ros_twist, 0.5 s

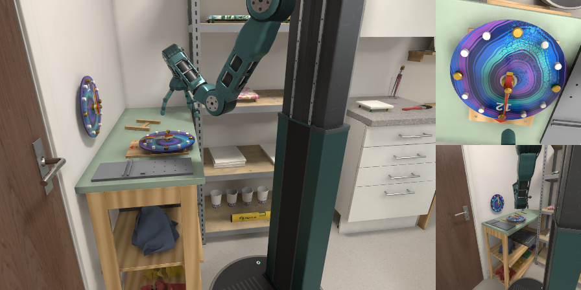R 201 -413 1022, 0 0 -100, 65 76 0, 148, tips 0 -84 152, 73 42 152, -73 42 152. Base. Camera 582 684 1330, -41 -83 -38, -89 45 0

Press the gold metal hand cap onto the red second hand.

finished: true
